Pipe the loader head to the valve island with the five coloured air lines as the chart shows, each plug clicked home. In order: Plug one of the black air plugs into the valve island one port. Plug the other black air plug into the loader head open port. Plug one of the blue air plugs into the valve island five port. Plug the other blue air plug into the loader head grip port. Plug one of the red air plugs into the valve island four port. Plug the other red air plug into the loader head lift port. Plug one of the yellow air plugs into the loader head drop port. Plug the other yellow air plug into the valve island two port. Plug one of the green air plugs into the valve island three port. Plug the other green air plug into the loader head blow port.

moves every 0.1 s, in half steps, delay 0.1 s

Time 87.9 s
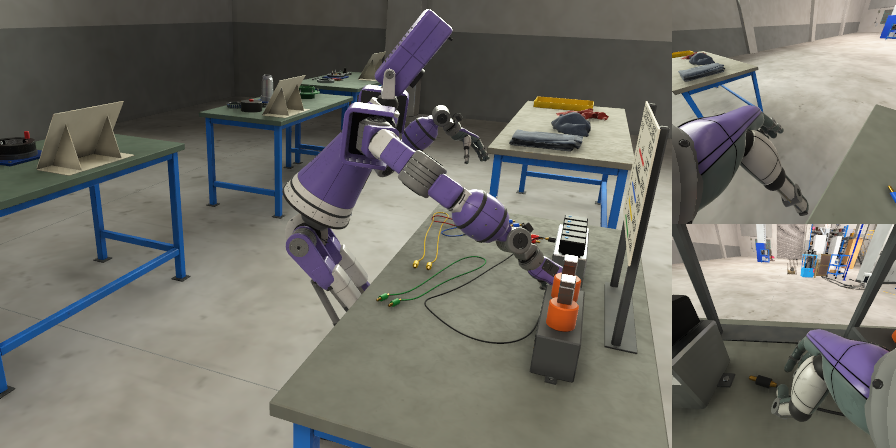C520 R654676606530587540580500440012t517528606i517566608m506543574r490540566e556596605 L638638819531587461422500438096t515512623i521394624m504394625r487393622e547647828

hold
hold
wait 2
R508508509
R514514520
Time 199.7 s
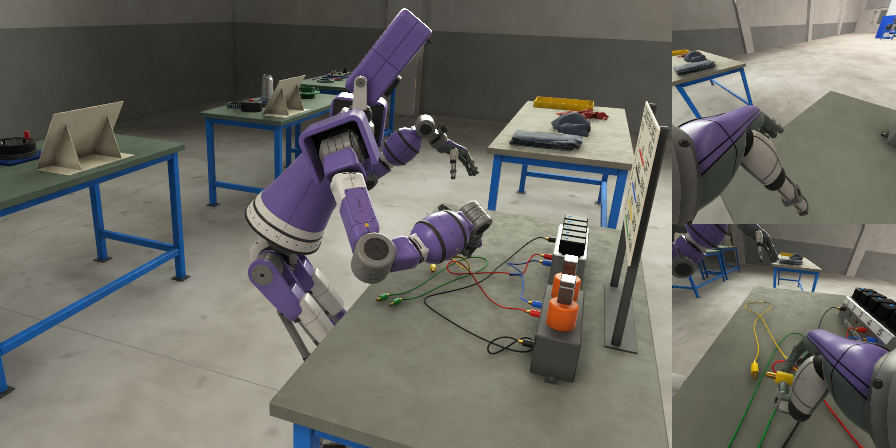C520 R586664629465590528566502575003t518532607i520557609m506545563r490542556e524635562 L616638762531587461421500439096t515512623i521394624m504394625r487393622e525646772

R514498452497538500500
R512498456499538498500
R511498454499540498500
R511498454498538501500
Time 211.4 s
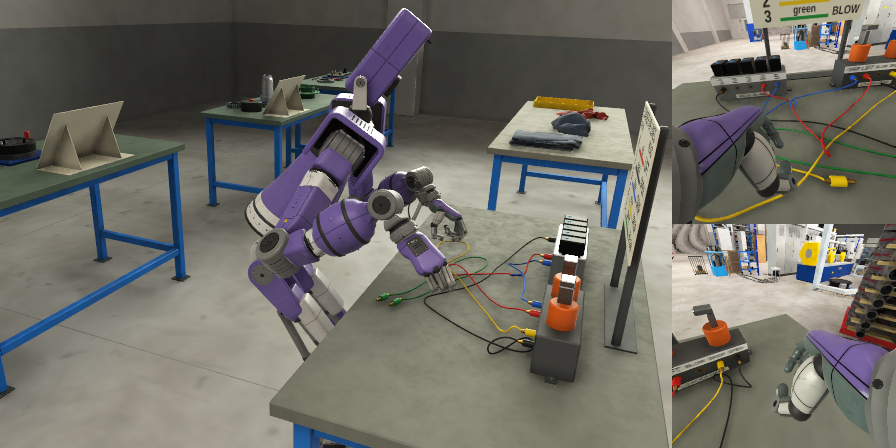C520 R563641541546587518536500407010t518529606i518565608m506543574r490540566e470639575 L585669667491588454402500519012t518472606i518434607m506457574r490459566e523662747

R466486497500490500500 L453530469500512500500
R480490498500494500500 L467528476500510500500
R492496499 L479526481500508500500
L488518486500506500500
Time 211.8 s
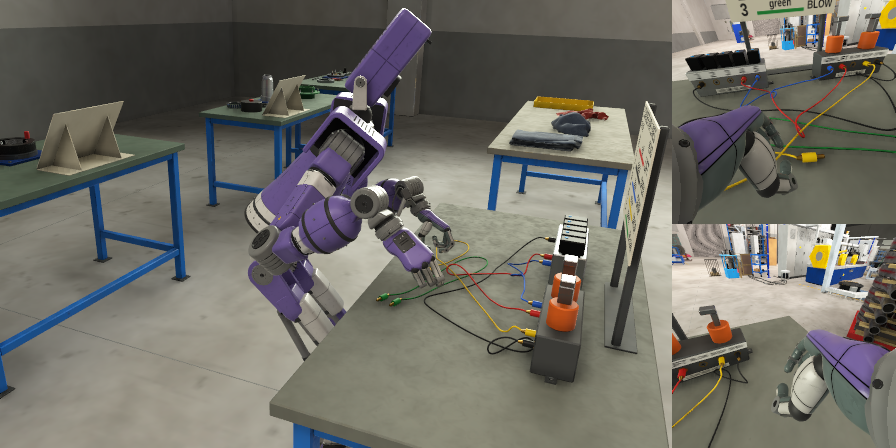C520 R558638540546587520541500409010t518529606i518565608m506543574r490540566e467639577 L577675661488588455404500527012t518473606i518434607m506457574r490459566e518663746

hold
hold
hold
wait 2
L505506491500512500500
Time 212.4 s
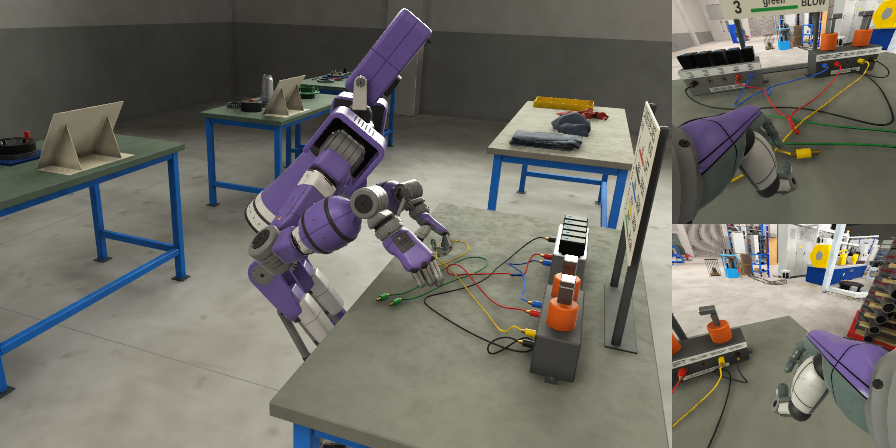C520 R558638540546587520540500409010t518529606i518565608m506543574r490540566e467639577 L577676660487588455404500528012t518473606i518434607m506457574r490459566e518663746

L509512479500524500500
L508514472501530502500
L504516471500528503500
L499520477498516501500
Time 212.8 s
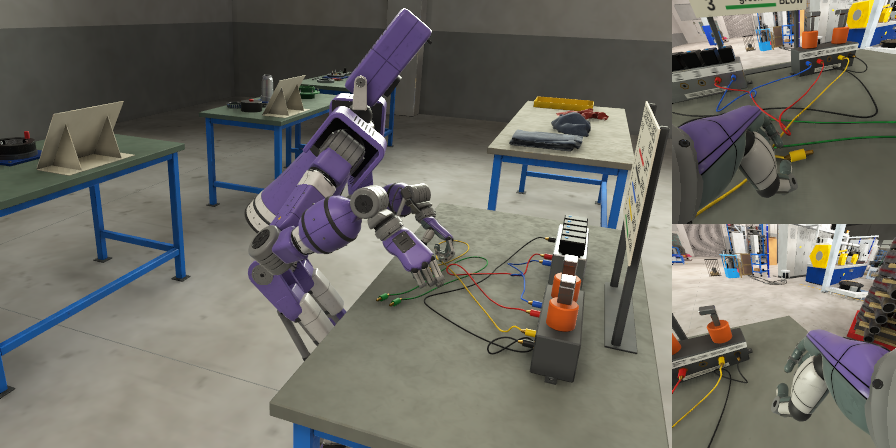C520 R558638540546587520540500409010t518529606i518565608m506543574r490540566e467639577 L578679655478588459411499546012t518473606i518434607m506457574r490459566e527662746

L494524484
L494522490
L498518494500500500500
L499512498
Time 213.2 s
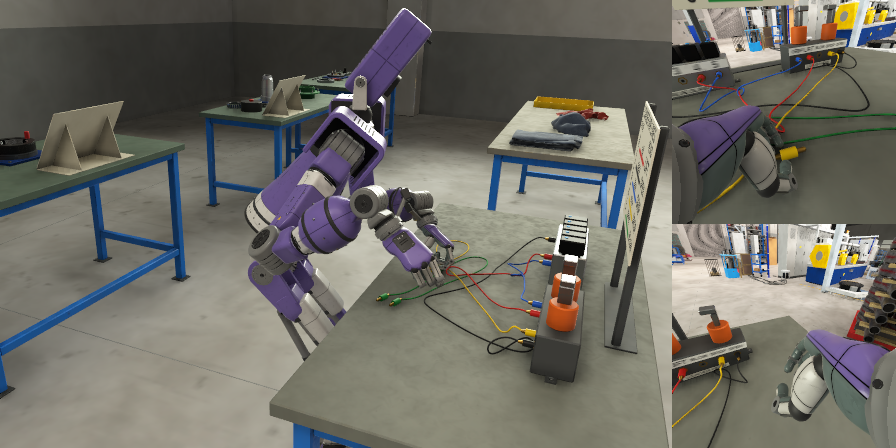C520 R558638540546587520540500409010t518529606i518565608m506543574r490540566e467639577 L577684653477588459412500548012t518473606i518434607m506457574r490459566e526663744

hold
Li499499501
hold
hold
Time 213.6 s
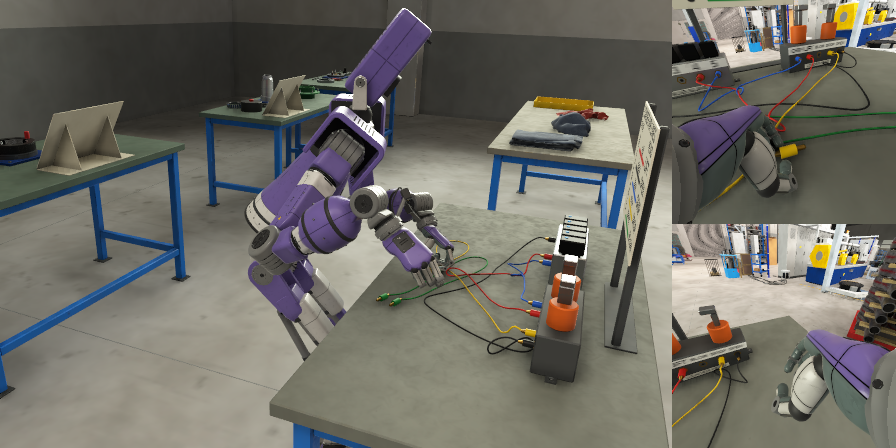C520 R558638540546587520540500409010t518529606i518565608m506543574r490540566e467639577 L577684653477588459412500548012t518473606i517434607m506457574r490459566e526663744

Li499499502r500501500
Lm499499500
L500504497
L503504495
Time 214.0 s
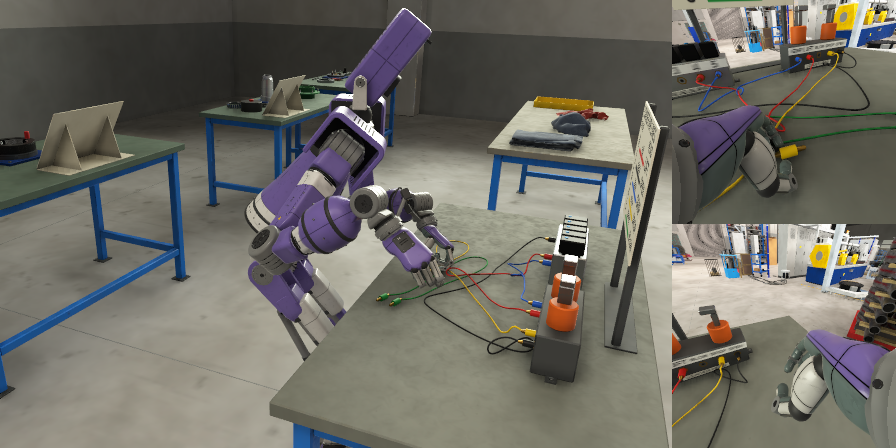C520 R558638540546587520540500409010t518529606i518565608m506543574r490540566e467639577 L577684653477588459412500548012t518473606i517435608m506456574r490460566e526663744

hold
L500506497i499498501
Li499497501m501500500r500499500
hold
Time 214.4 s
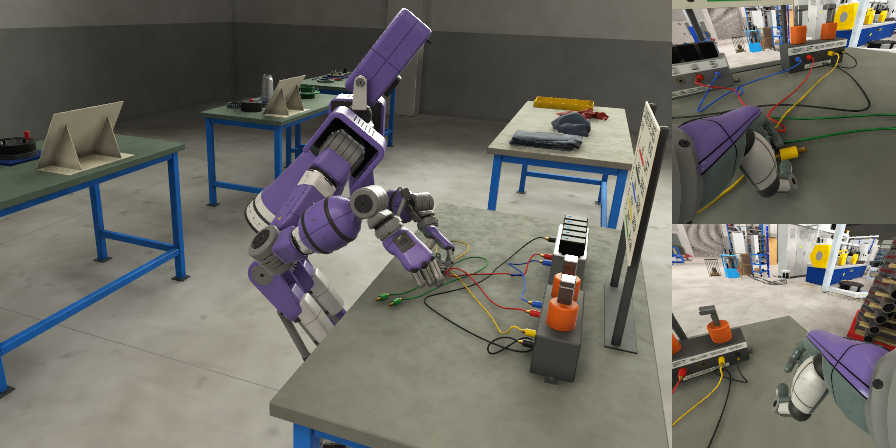C520 R558638540546587520540500409010t518529606i518565608m506543574r490540566e467639577 L578684652477588459412500548012t518473606i518435607m506456574r490460566e527663744

Li499497502
Li499497502
Lt500498500i500501501
Lt500495501i501504501
hold
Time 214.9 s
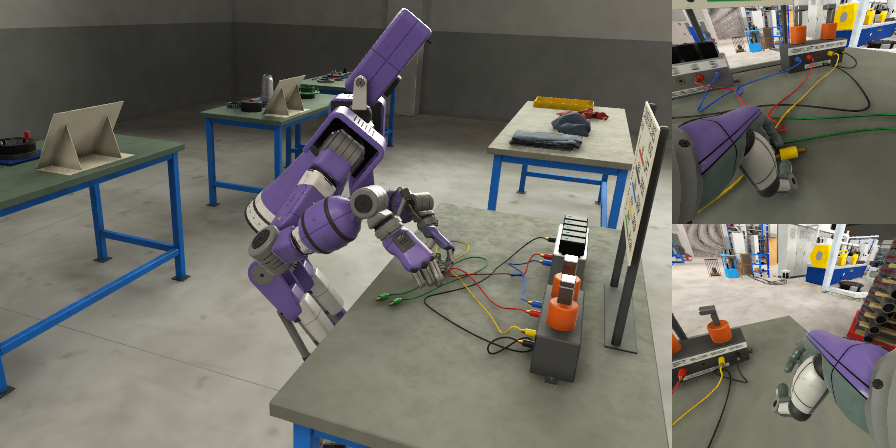C520 R558638540546587520540500409010t518529606i518565608m506543574r490540566e467639577 L578684652477588459412500548011t518471606i518435607m507456574r490460566e527663744

Li501505500
Lt500498500i500505500
Li500505500
Lt500498498i500504498
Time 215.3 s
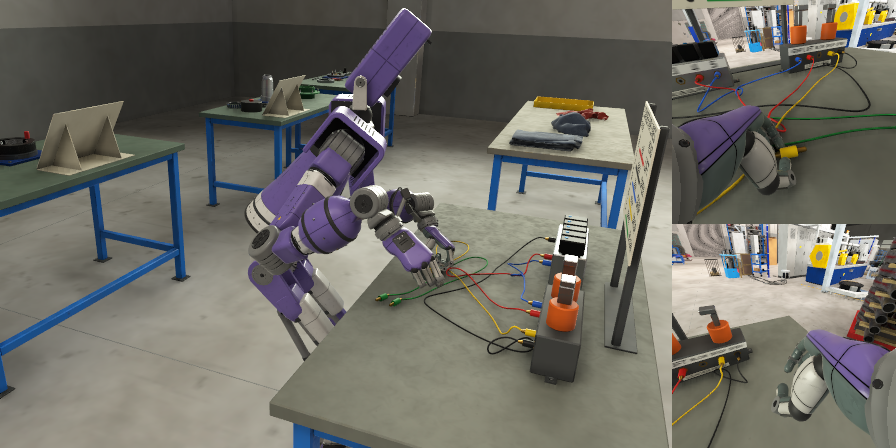C520 R558638540546587520540500409010t518529606i518565608m506543574r490540566e467639577 L578684652477588459412500548005t518468607i518440608m507456574r490460566e527663743

Lt501490495i502510495m500500497r500500498
Lt501484491i503516491r500500497
Lt502483491i503516491m500500497r500500497
L498502501t502483491m500500497r500500497
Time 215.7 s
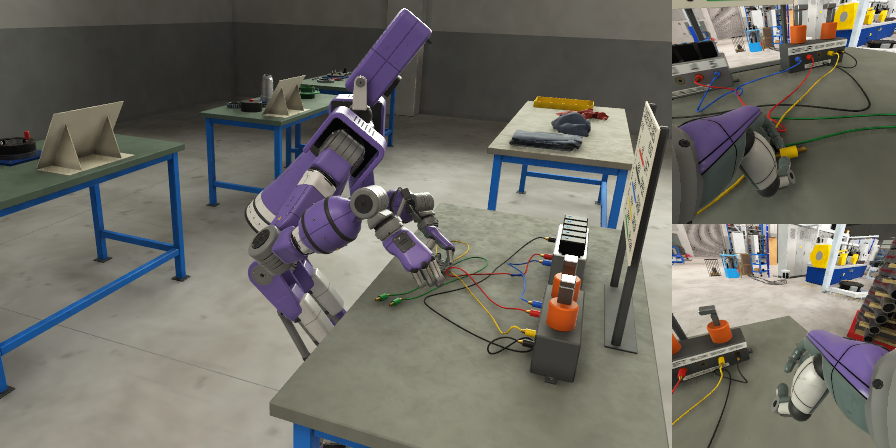C520 R558638540546587520540500409010t518529606i518565608m506543574r490540566e467639577 L578684652477588459412500548003t518467606i519442607m507456571r490459563e527663743

L498496501i503516491m500500497r500500497
L498486501m500500497r500500497
L501474502t502485492i503515492m500500497r500499497
L503464503t501489494i502511495m500500497r500499497
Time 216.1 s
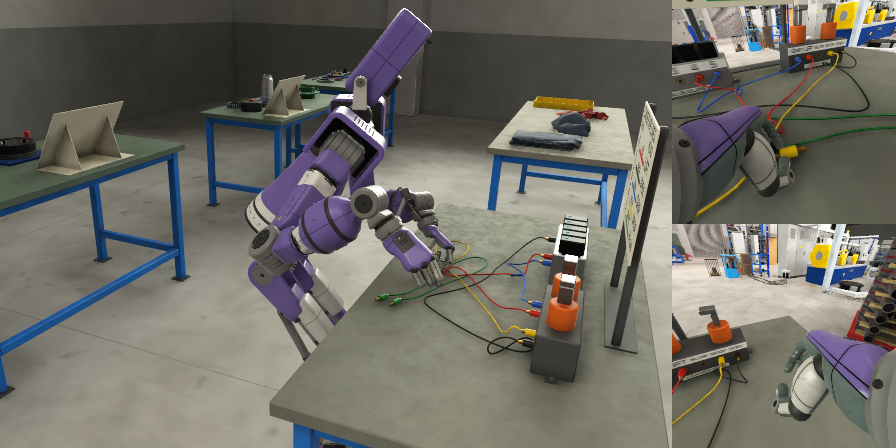C520 R558638540546587520540500409010t518529606i518565608m506543574r490540566e467639577 L577682652477588459412499548003t518466606i518442607m507456567r490459560e528663743

L505456506t500492496i501508496m500500497r500499497
L506450510m500500497
L507450512m500499498r500499499
L507456515t501492496
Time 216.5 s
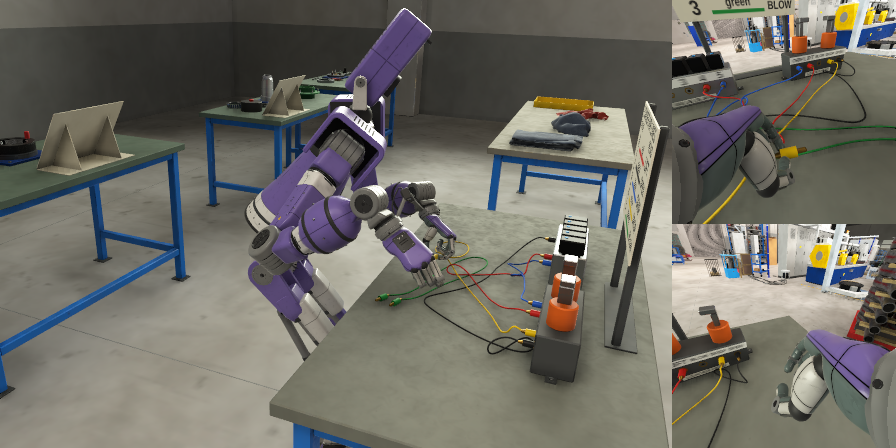C520 R558638540546587520540500409010t518529606i518565608m506543574r490540566e467639577 L579672654477588459412500548003t517467606i518442608m507456564r490458556e532662743

L509462514
L506470510
L504482505
L501494502
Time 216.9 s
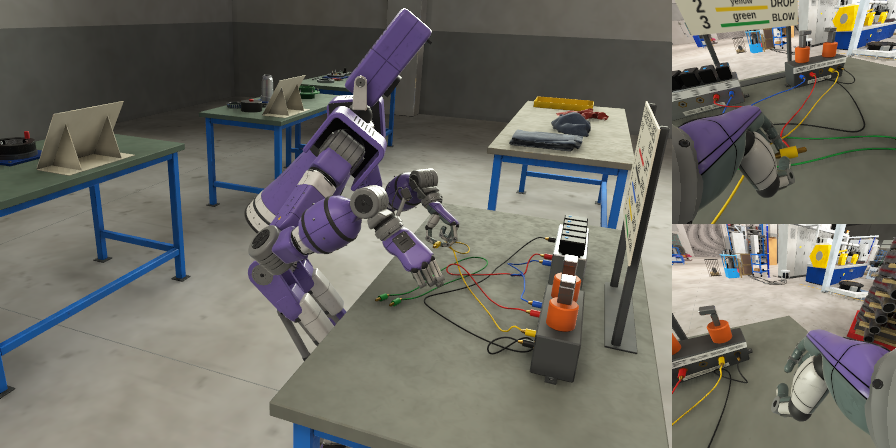C520 R558638540546587520540500409010t518529606i518565608m506543574r490540566e467639577 L580665656477588459412500548004t518467606i518442608m507455563r490457556e536661743

hold
hold
L521502506500490500500
L540502514500480500500
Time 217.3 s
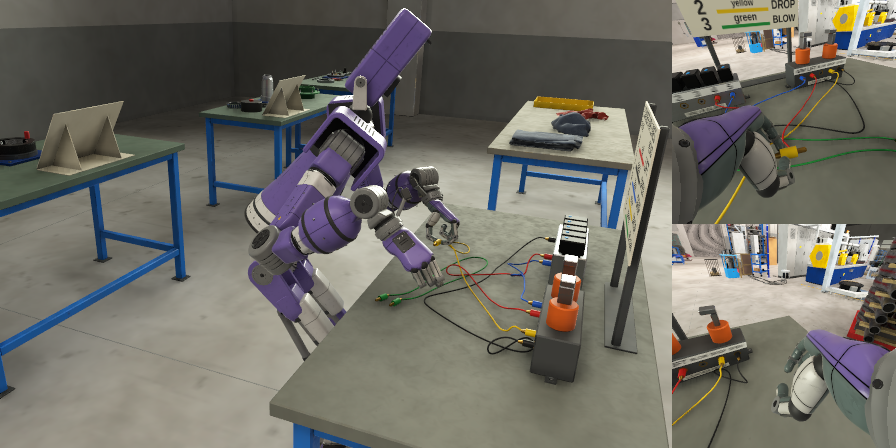C520 R558638540546587520540500409010t518529606i518565608m506543574r490540566e467639577 L582665657478588458411499546004t518467606i518442608m507455563r490457556e536661743

L552500519501472502500
L563498523501464502500
L563496523501462502500t501491496i502509496
L563494526501462502500
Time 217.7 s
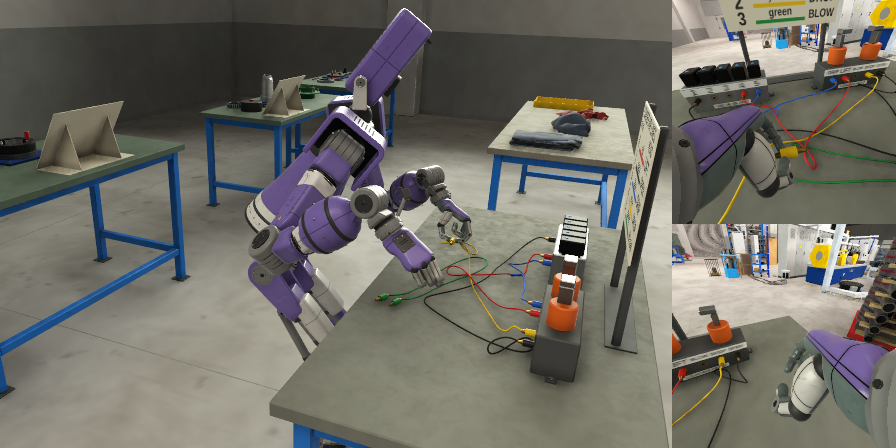C520 R558638540546587520540500409010t518529606i518565608m506543574r490540566e467639577 L595664661487588455403498523004t518467606i518442608m507455563r490457556e538662740

L559494527501462502500t501489494i502511494e514500483
L559494527501462502500t501490495i501510495r500499499e516500482
L557494525501460502500t501492496i501508496m500500499e515502474
L555496525501460502500t501491495i502509495
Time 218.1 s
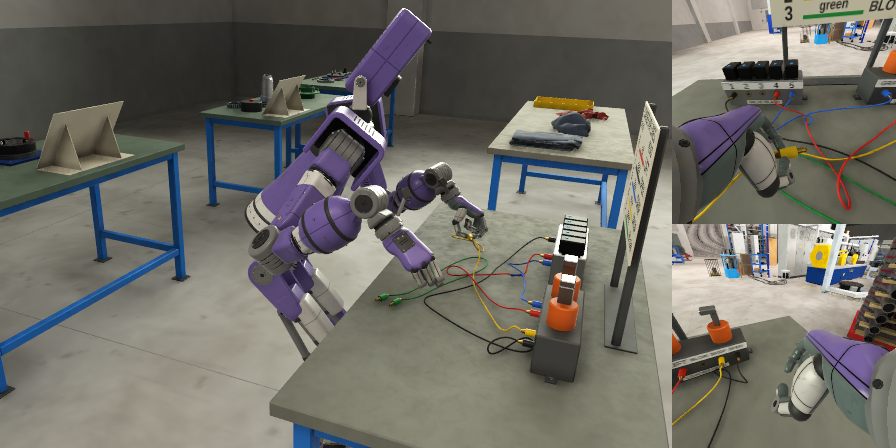C520 R558638540546587520540500409010t518529606i518565608m506543574r490540566e467639577 L608663667499588453400496494004t518467606i518442608m507455563r490457555e541662735

L555496525500462500500
L553498523501462502500t501489494i502511494
L552498522500462503500t501491495i502509495e525494477
L553500523498462501500t501489494i502511494e536488493
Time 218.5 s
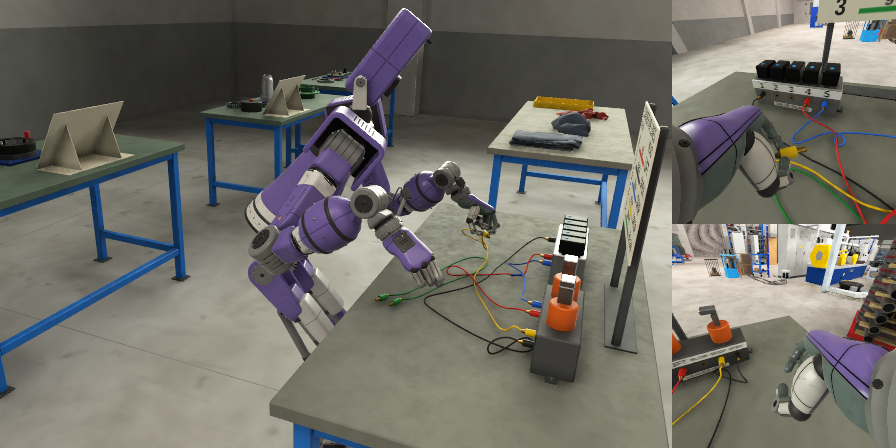C520 R558638540546587520540500409010t518529606i518565608m506543574r490540566e467639577 L620662673511588454406494466004t518467606i518442608m507455562r490456555e546662729

L553502523500462500500t501490495i502510495e540484498
L555504522501460502500t501492496i502508496e541480497
L554504518500462503500e538482486
L554508518498462501500i501508496e537482485
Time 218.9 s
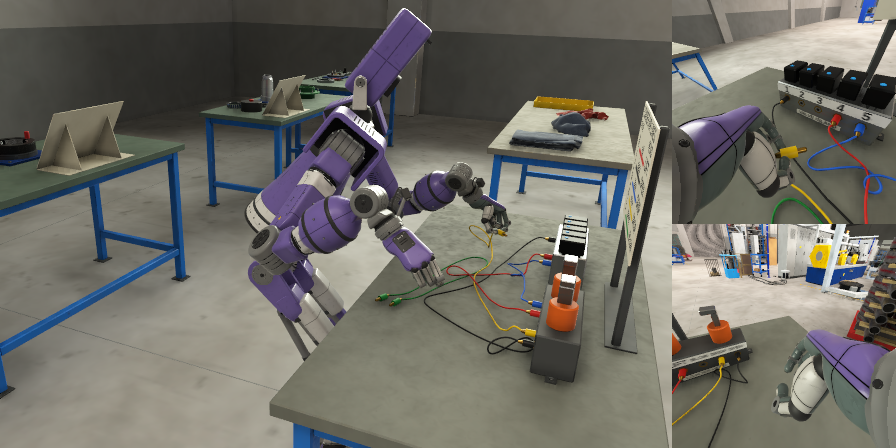C520 R558638540546587520540500409010t518529606i518565608m506543574r490540566e467639577 L632663678522588459420493441004t518467606i520442608m507455562r490456555e554658728

L555512516498462501500e542476491
L557512515500462500500t501491495i501509495e549470493
L558514514500462500500m500500501e543474480
L559518511498462501500t501492496i501508496e536478462
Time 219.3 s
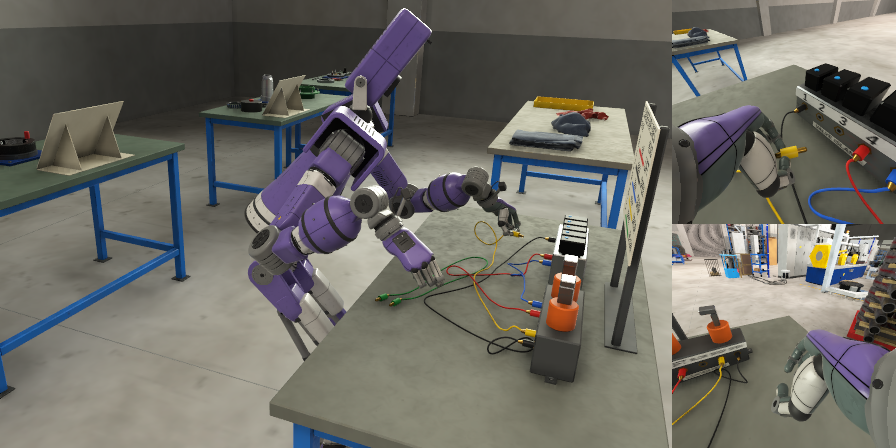C520 R558639540545587520540500409010t518529606i518565608m506543574r490540566e467639577 L645666681533588466440492420004t518467606i519442608m507455562r490456555e564652725

L558520507498466501500t501491496i501509495
L555520501498470501500t501489495i502511494
L551520496500474500500t501487493i502512493
L546520493500480500500t501485492i502514492
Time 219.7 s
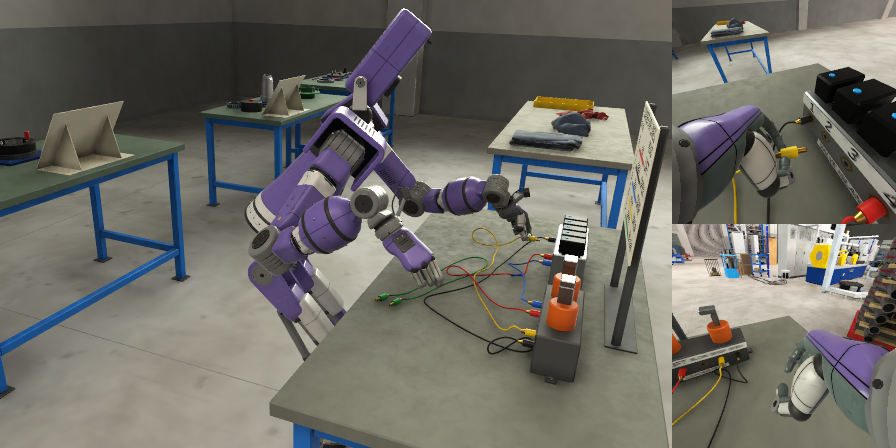C520 R558638540546587520540500409010t518529606i518565608m506543574r490540566e467639577 L657670683539588474460490409004t518467606i519442608m507455563r490456555e570647715

L536516493500486500500t502484491i503515491
L528512493499488498500t502482490i503516490
L515506496
Lt502484491i503515491
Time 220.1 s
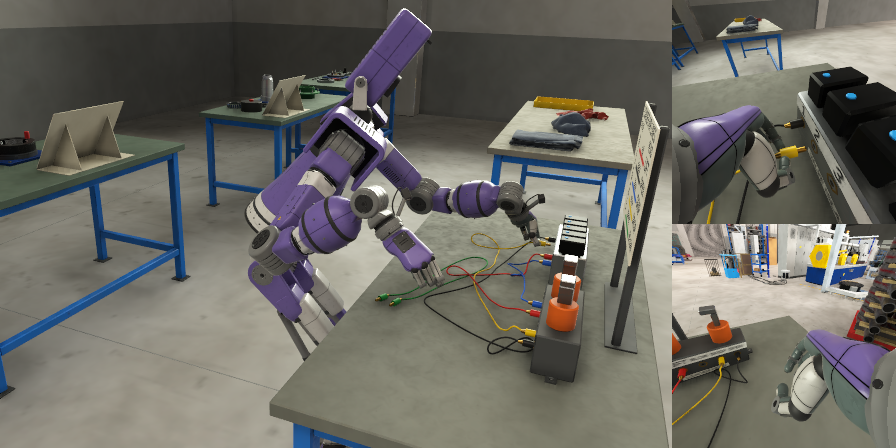C520 R558638540546587520540500409010t518529606i518565608m506543574r490540566e467639577 L663673681541588477468490406003t518466606i519442608m507455563r490456555e574643710

Lt501489494i501511494m500500499
L500500500t501492496i500508496
hold
hold
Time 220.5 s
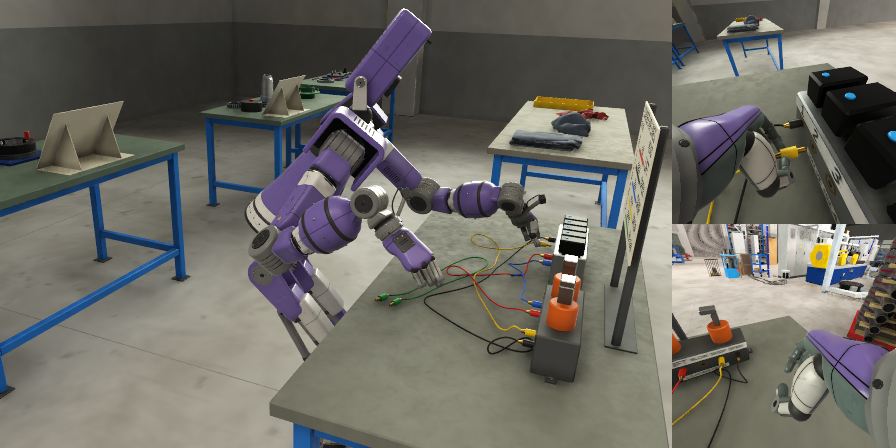C520 R558638540546587520540500409010t518529606i518565608m506543574r490540566e467639577 L664673681541588477468490406004t518467607i518442608m507455562r490456555e574643710

hold
L504500499
L507502499
L509502498
L509500498
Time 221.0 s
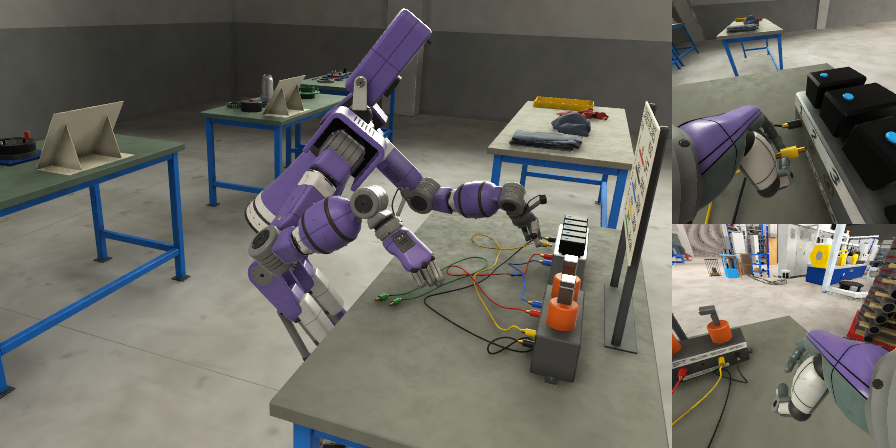C520 R558638540546587520540500409010t518529606i518565608m506543574r490540566e467639577 L665673681541588477468490406004t518467607i518442608m507455562r490456555e574642709

L507498496
L507500496
L507500496
L507500496
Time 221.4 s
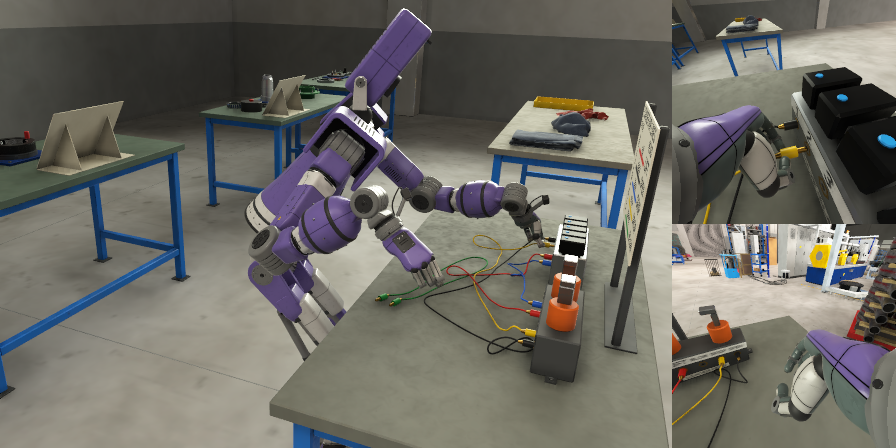C520 R558638540546587520540500409010t518529606i518565608m506543574r490540566e467639577 L666673681541588477468490406004t518467607i518442608m507455562r490456555e576641708

L507500496
L506500498
L504500499t501491496i502509495m500500501
Lt501489495i502511494
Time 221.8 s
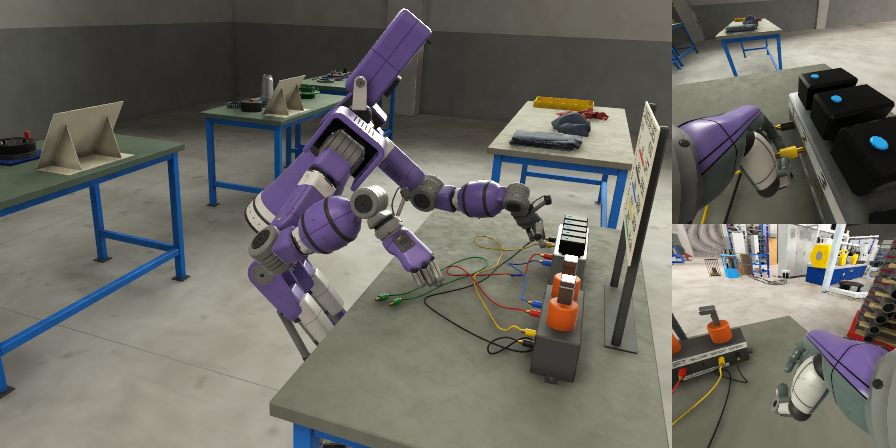C520 R558638540546587520540500409010t518529606i518565608m506543574r490540566e467639577 L667673680541588477468490406004t518467606i518442608m507455562r490456555e576640707

Lt502487494i503512493
Lt502486492i503514492
Lt503484491i502515490
Lt503482490i501517489
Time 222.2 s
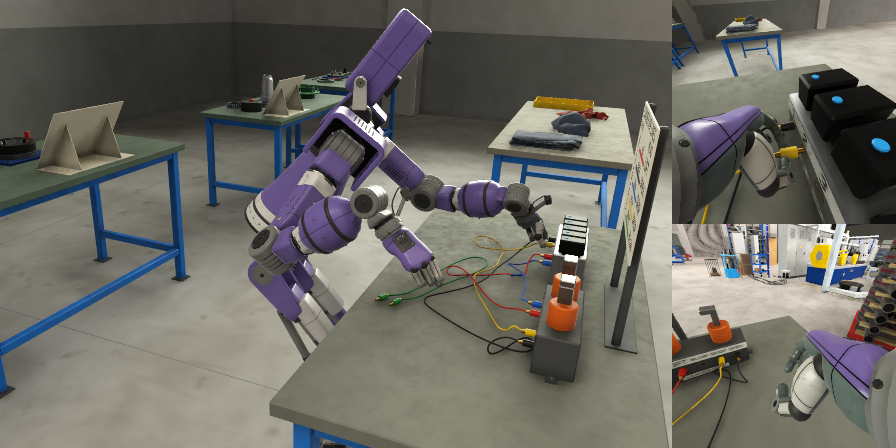C520 R558638541546587520541500409010t518529606i518565608m506543574r490540566e467639577 L668673680541588476468490406003t517466606i520442608m507455563r490456555e576640707

Li503516490
hold
L503500500
L505500496500498500500
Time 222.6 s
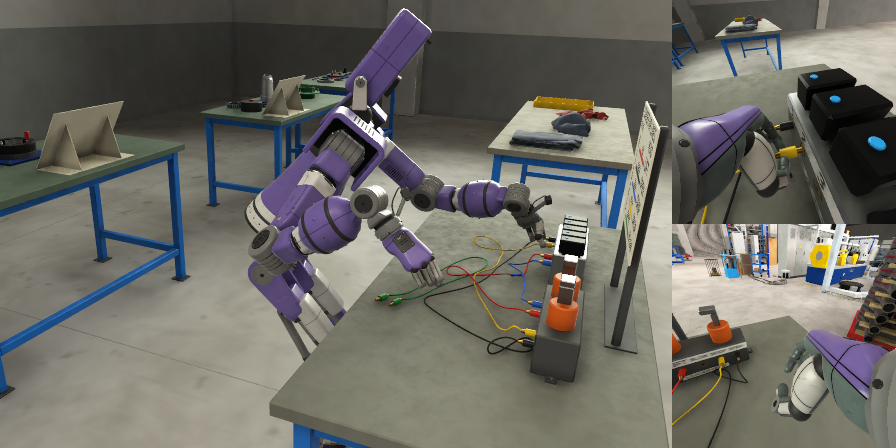C520 R558638540546587520540500409010t518529606i518565608m506543574r490540566e467639577 L668673680541588476468490406003t517466606i519442607m507455563r490456555e576640707

L509502492500496500500
L512500490500494500500e515478487
L514500491501492502500e518474490
L514498491500492500500e518474487
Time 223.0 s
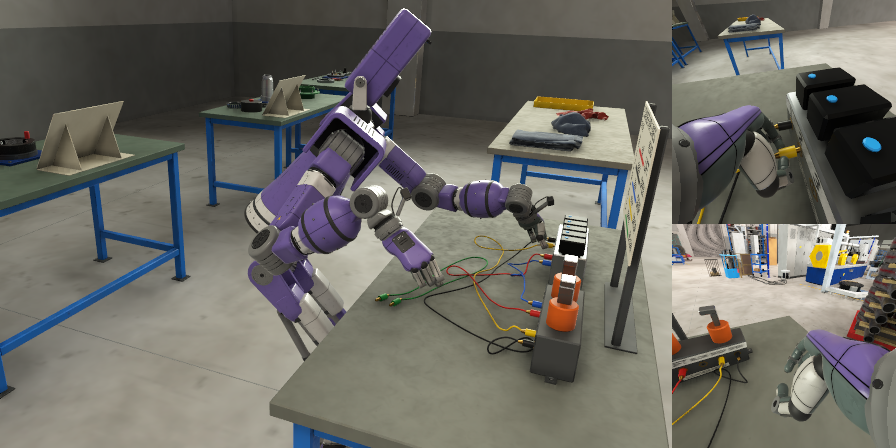C520 R558638540546587520541500409010t518529606i518565608m506543574r490540566e467639577 L669673679542588478472490405003t516466606i519442607m507455563r490456555e578637705

L515498490500494500500e517474486
L518498490e515474487
L518498490e514478491
L510500494498500501500
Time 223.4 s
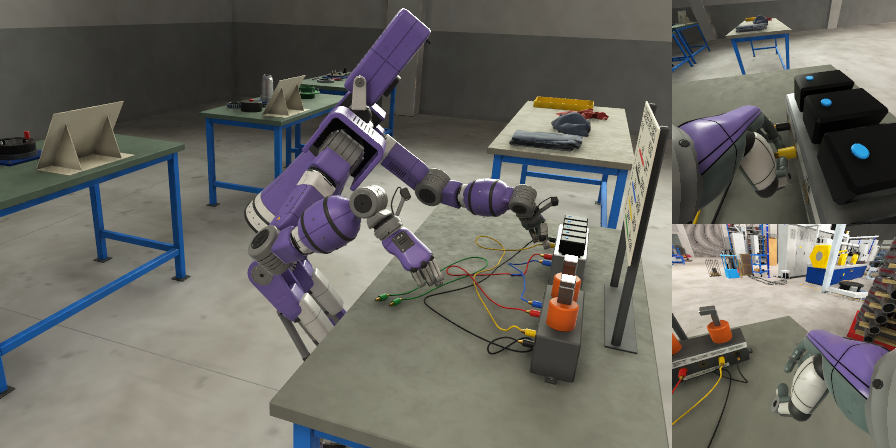C520 R557638541546587520541500409010t518529606i518565608m506543574r490540566e467639577 L670673679542589480476490404003t515466606i519442607m507455563r490456555e581633704

hold
L505500496500502500500
L502500499500504500500e500502516
L497500500500506500500
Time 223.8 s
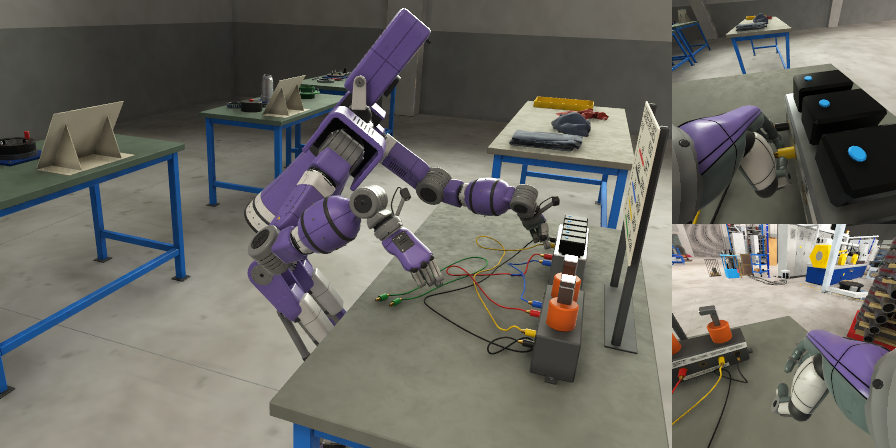C520 R558638540546587520540500409010t518529606i518565608m506543574r490540566e467639577 L670673679542588480475490404003t516466606i519442607m507455563r490456555e581634706

L496500501500508500500
L496502501
L496502501500502500500t502487492i502513493m500500499
Lt501490494i502510495
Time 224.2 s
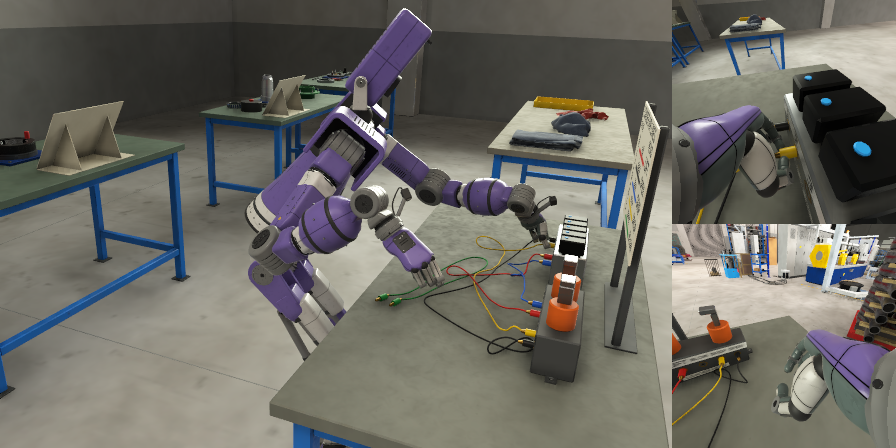C520 R558638540546587520540500409010t518529606i518565608m506543574r490540566e467639577 L670673679542588478471490405003t517466606i519442607m507455563r490456555e580635708

Lt501488493i501512493
Lt500486492i500514492
Lt501484491i501516490
Lt501483490i502517490
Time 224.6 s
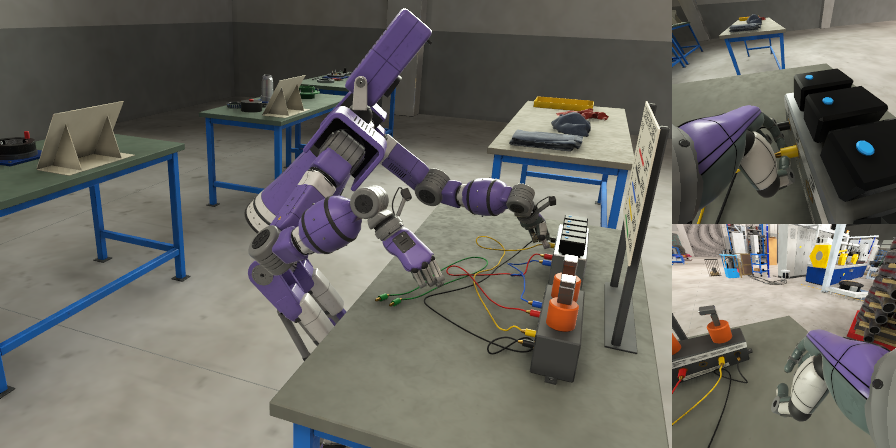C520 R558638540546587520540500409010t518529606i518565608m506543574r490540566e467639577 L670673679542588478471489405003t517466606i518442608m507455562r490456555e580635708

hold
Lt501487493i503513493
Lt500495498i500505498
L496498501t500501500i500499500
L496486501t500501500
L496474501t500502499i500499499
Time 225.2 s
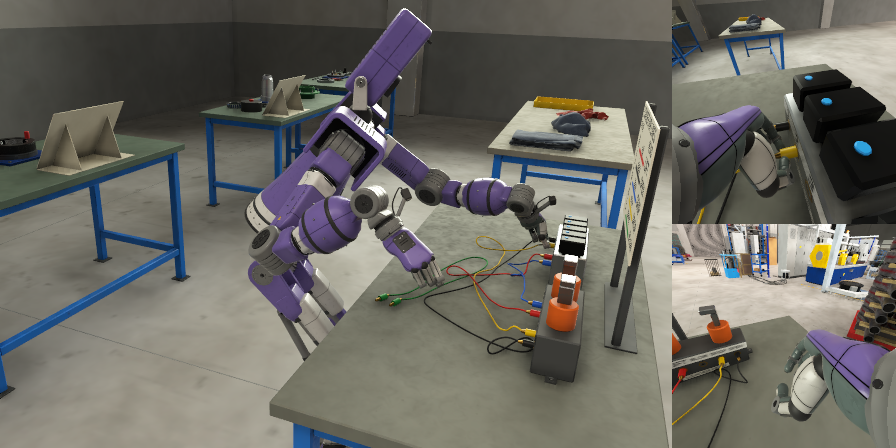C520 R558639540546587520540500409010t518529606i518565608m506543574r490540566e467639577 L669673679541588478471489405005t517467607i518440608m507455562r490456555e580635708

L486462499500506500500t500503500i500499499
L469460497500512500500t500504500i500495500m500501502r500501502
L443464491502524499500t500502500m500501506r500502506
L423472483502532499500m500500507r500503506
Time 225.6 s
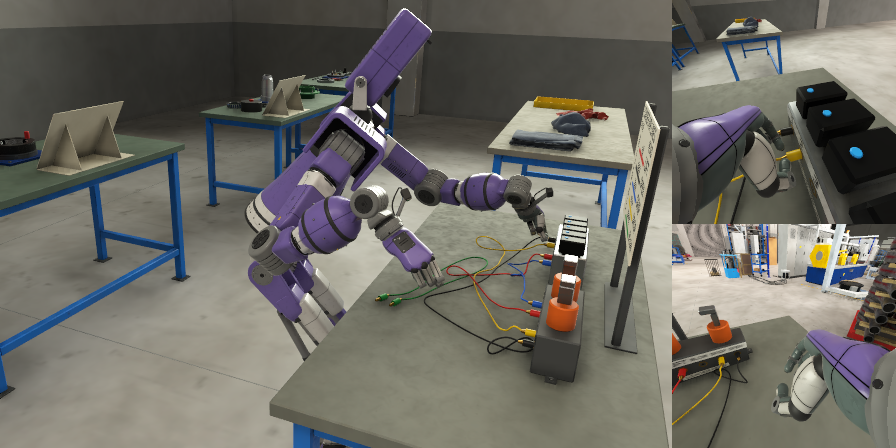C520 R558638540546587520541500409010t518529606i518565608m506543574r490540566e467639577 L664665678540588475465490407010t517471606i518437608m507456563r490457557e578639714

L413480474503538500500m500500506r500502506e467538548
L411482468503540500500m499500506r500501505e471530543
L410486464502540499500e470528536
L407490460500540500500m500500503r500500502e470526530
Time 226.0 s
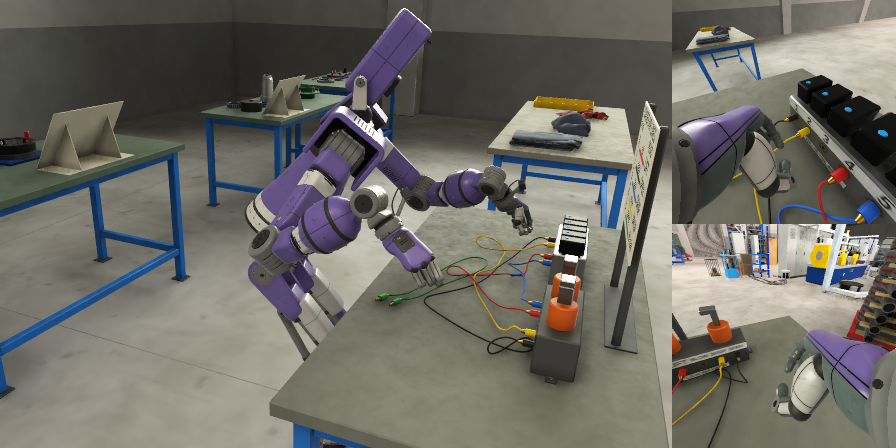C520 R558638540546587520541500409010t518529606i518565608m506543574r490540566e467639577 L645660672533588466441492420011t517471606i518435608m506456572r490460564e571647723

L407494455500540500500e474522522
L409496454502540499500e474520516
L409498451500540500500e476518512
L409500451500540500500e478514508
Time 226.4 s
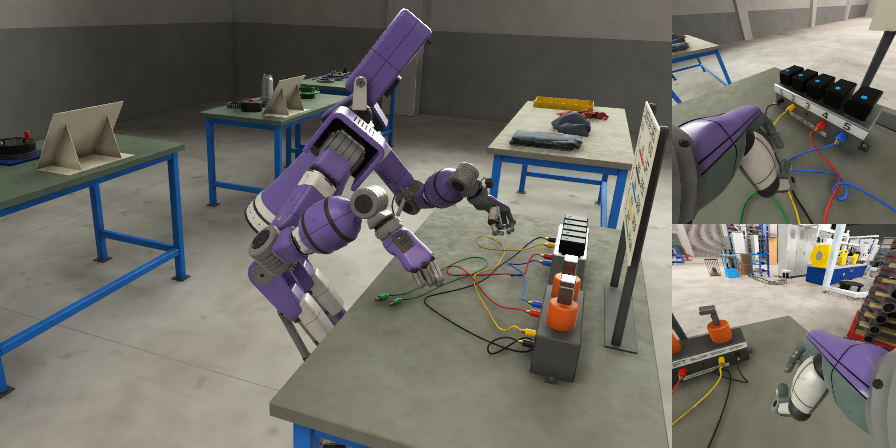C520 R558638540546587520541500409010t518529606i518565608m506543574r490540566e467639577 L625658662523588459420493441011t517471606i518435608m506456574r490460566e565651727

L414502450502538499500e483512504
L412504448500538500500
L412504448500540500500
L414504447499540498500
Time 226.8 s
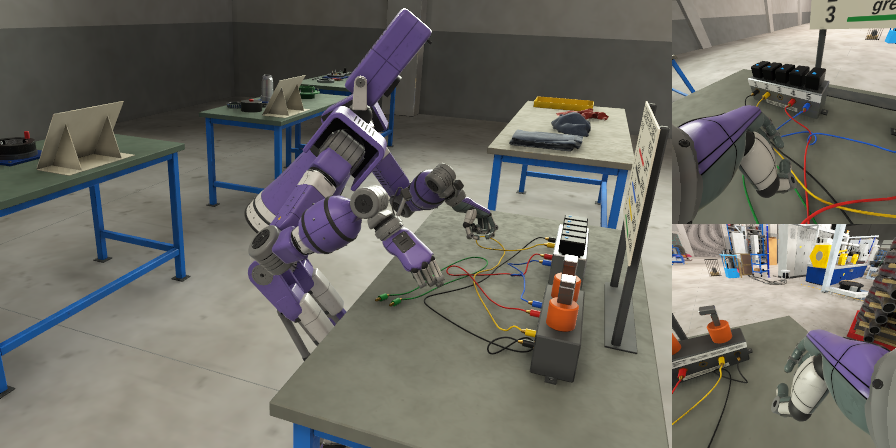C520 R558639540546587520541500409010t518529606i518565608m506543574r490540566e467639577 L606659650511588454406494466011t517471606i518435608m506456574r490460566e561654727

L418506449499538498500e488508495
L418510449500538500500e492506494
L420512447500540500500e491506489
L420512447499540498500e490508488
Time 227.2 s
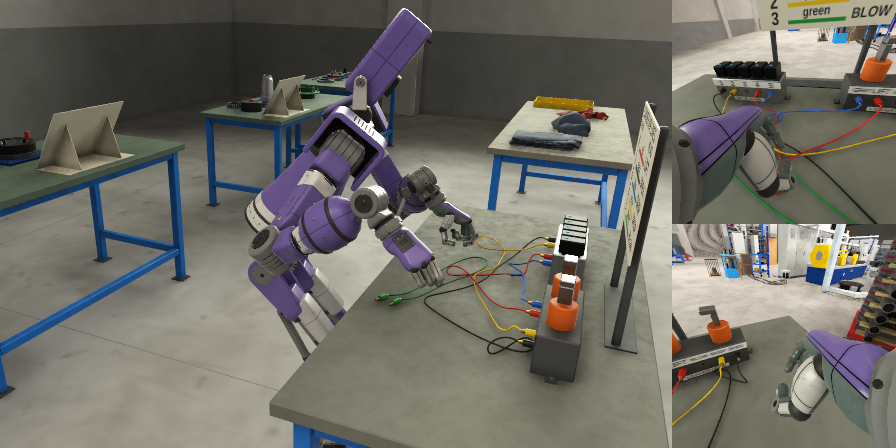C520 R558638540546587520540500409010t518529606i518565608m506543574r490540566e467639577 L587661639499588453400496494011t517471606i518435608m506456574r490460566e558656725

L420512447499540498500e490508485
L421516449499538498500e493506482
L424518449497538500500e494504484
L425518448497538500500e495504481
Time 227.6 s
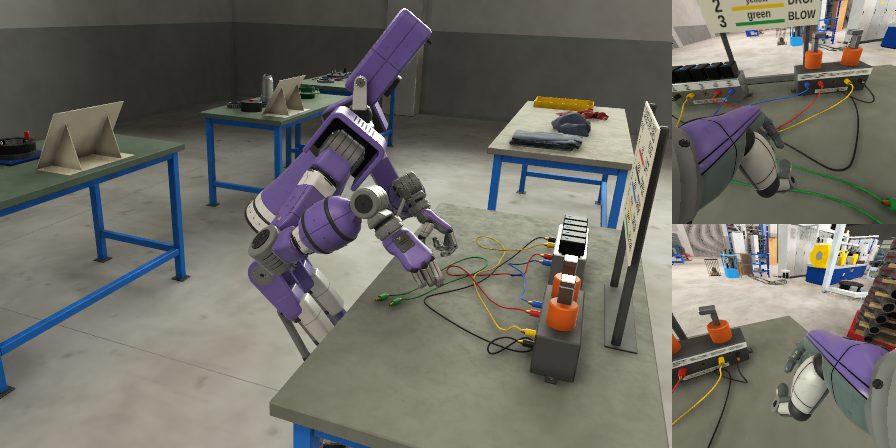C520 R558639540545587520540500409010t518529606i518565608m506543574r490540566e467639577 L570664627487588455403498524011t517471606i518435608m506456574r490460566e557657721

L426522449497540500500e496502480
L432524453499538498500e496502480
L437526456499536498500e497500481
L445526462497532500500e499498483
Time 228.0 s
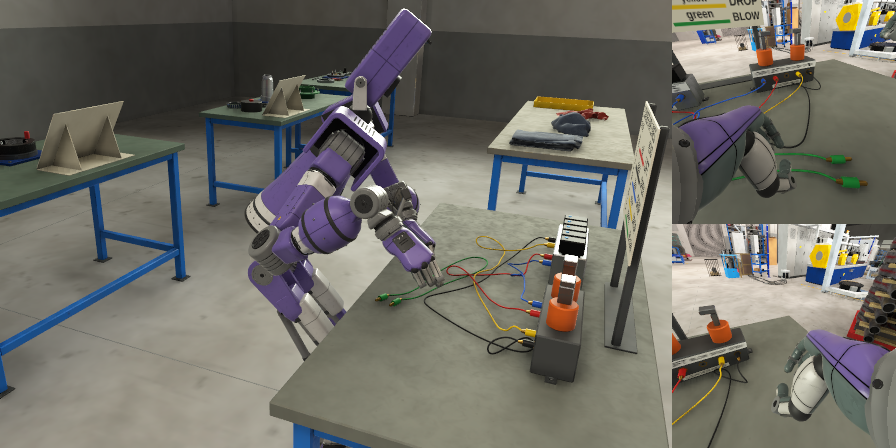C520 R558638540546587520540500409010t518529606i518565608m506543574r490540566e467639577 L554669616475588459414499550011t517471606i518435608m506456574r490460566e556657716

L457526471498526501500
L467524476498522501500
L475522482498518501500
L483518489500512500500
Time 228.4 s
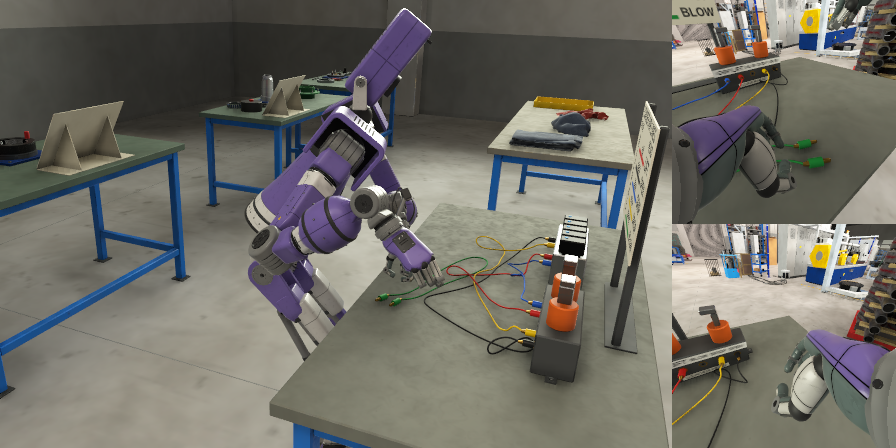C520 R558638540546587520540500409010t518529606i518565608m506543574r490540566e467639577 L544674610468587464425499566011t517471606i518435608m506456574r490460566e556657714

L492510494500506500500
hold
hold
hold
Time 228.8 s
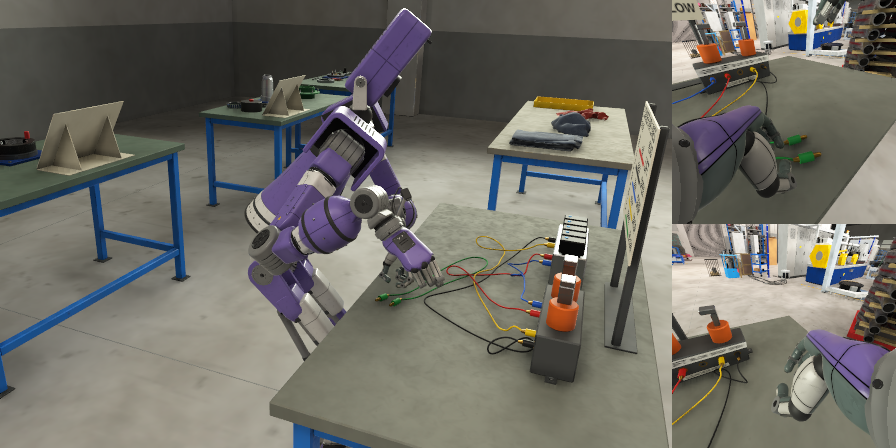C520 R558638540546587520540500409010t518529606i518565608m506543574r490540566e467639577 L543676608466587465428499569011t517471606i518435608m506456574r490460566e556657713

L500500500
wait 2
L496512493499506498500t500501500i499499500
L493526485499512498500
L489532483499510498500
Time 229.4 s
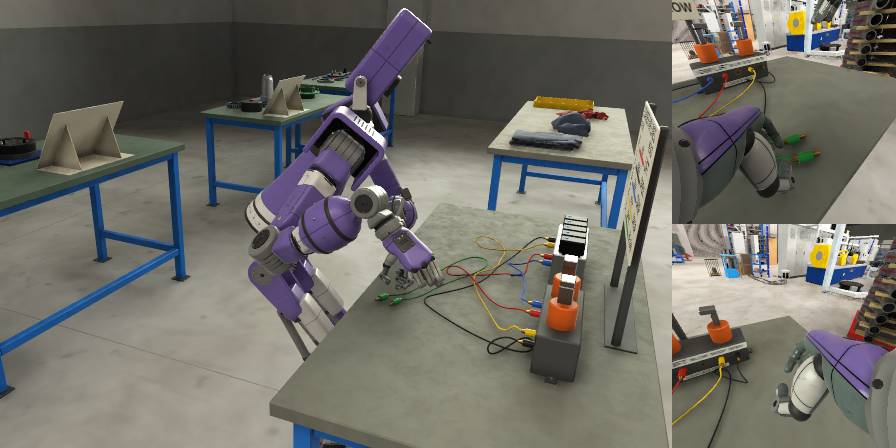C520 R558638540546587520540500409010t518529606i518565608m506543574r490540566e467639577 L542679607465588466431500572012t517472606i517434608m506456574r490460566e556657713

L487530485
L483524486
L482514484
L484506484e496500485
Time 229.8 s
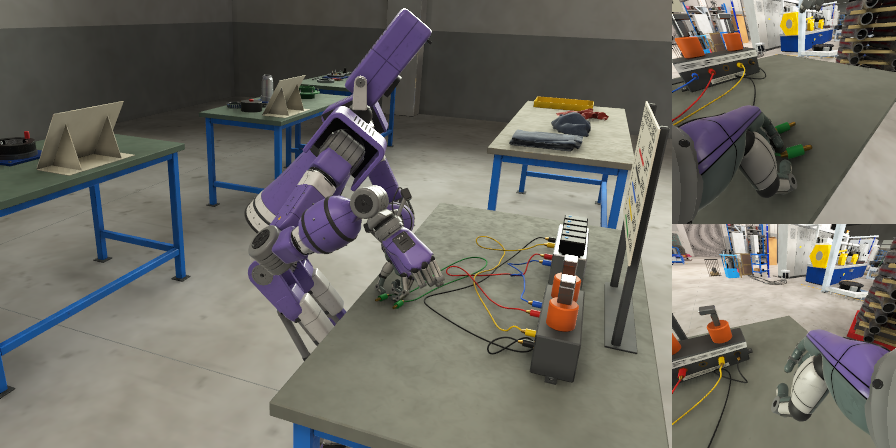C520 R558638540546587520540500409010t518529606i518565608m506543574r490540566e467639577 L539684604465588467432501573012t517472606i517434608m506456574r490460566e553659711

L488504489
L492504494
Lt500501501
Li500499500
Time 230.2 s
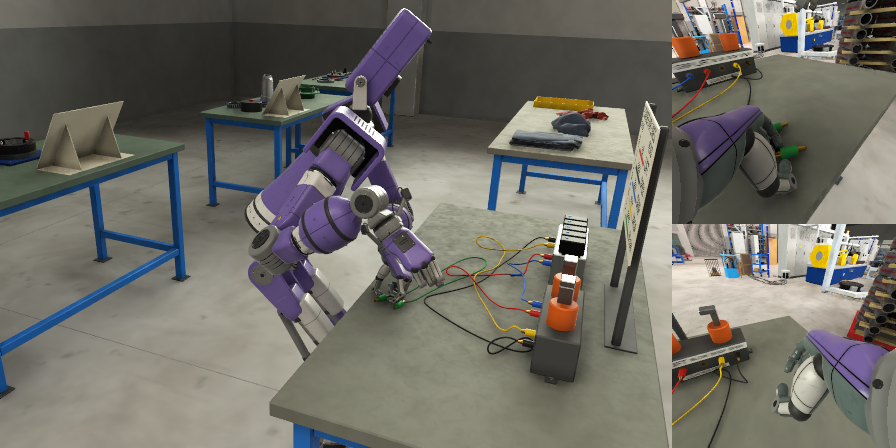C520 R558638540546587520540500409010t518529606i518565608m506543574r490540566e467639577 L537684602465587466432501573012t518472606i517434608m506456574r490460566e553658709

hold
hold
hold
hold
